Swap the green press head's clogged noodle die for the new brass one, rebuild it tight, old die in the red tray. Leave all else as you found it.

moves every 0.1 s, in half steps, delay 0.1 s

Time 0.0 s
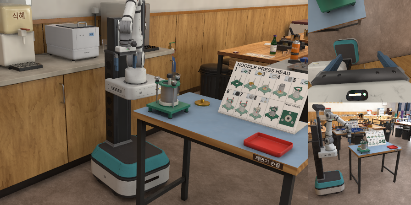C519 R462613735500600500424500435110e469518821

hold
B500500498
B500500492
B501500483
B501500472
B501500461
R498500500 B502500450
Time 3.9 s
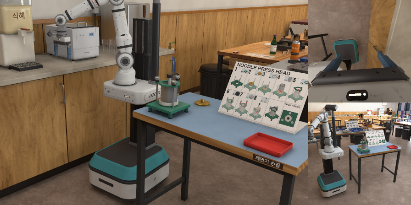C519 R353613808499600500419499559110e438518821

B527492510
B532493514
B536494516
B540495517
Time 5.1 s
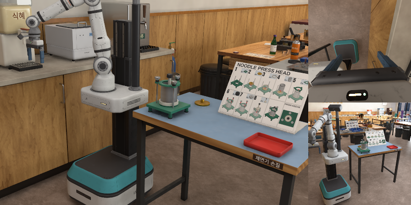C519 R319613766499600500420499560110e402518775

B560501517
B560501516
B559502515
B558503514
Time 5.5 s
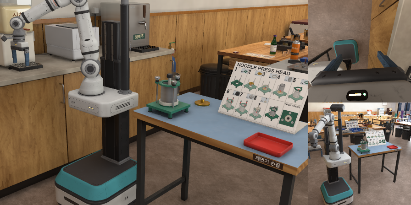C519 R306613748499600500420499560110e391518760

B557503513
B555503510
B552504508
B549504506
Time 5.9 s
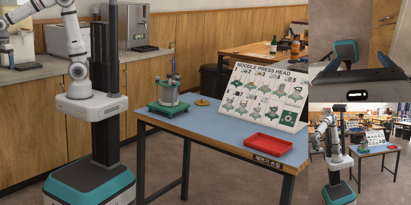C519 R292613728499600500419499559110e377518741

B545504502
B542504499
B538504497
B533504494
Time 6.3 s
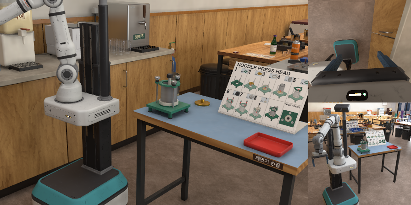C519 R280613709499600500418499557110e364518722

B528504492
B523504491
B518504491
B513504491
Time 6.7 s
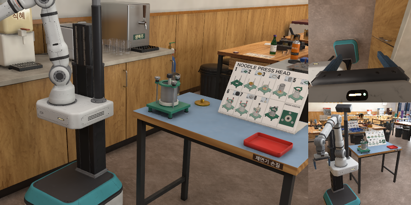C519 R274613700499600500418499557110e359518715

B508504491
hold
B503504495
B505503502
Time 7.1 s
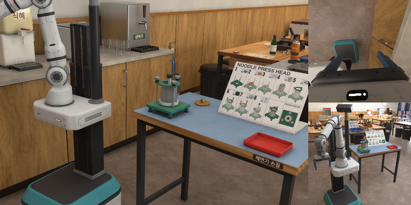C519 R272613697499600500418499557110e357518712

B507503510
B509503519
B512504528
R500500498 B515504536
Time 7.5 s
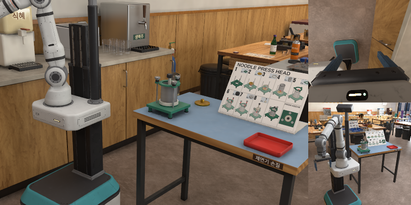C519 R271613694499600500417499556110e355518710

R501500496 B518504540
B521504543
B523504548
B526504553
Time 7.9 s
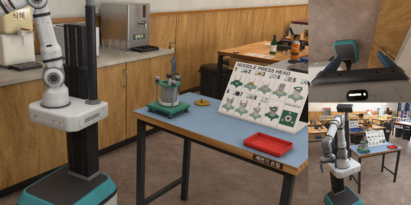C519 R271613677499600500412499548110e353518702

B528504559
B530505563
R501500498 B531505568
B533506572
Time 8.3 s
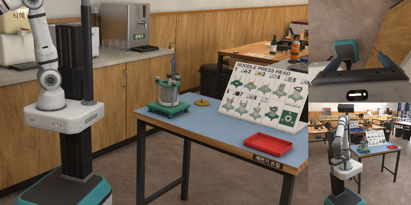C519 R274613649499600500405499532110e351518685

B536507576
B538507580
B539507585
R502500501 B541509587
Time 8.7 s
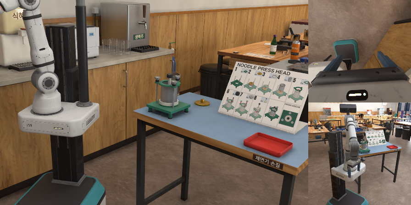C519 R282613621499600500401499516110e351518672

B542508589
B544509593
B547512592
B547509593
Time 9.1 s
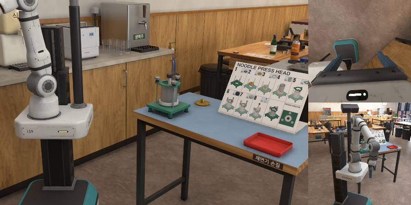C519 R300613587500600499400500492110e356518652

B546508593
R498500501 B549513590
B548510591
B548510595
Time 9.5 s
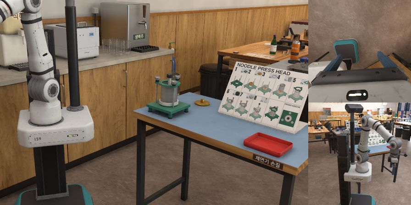C519 R334613550499600500407499464110e369518627

B550514592
R514500497501498502500 B547511592
B544510592
B546516582
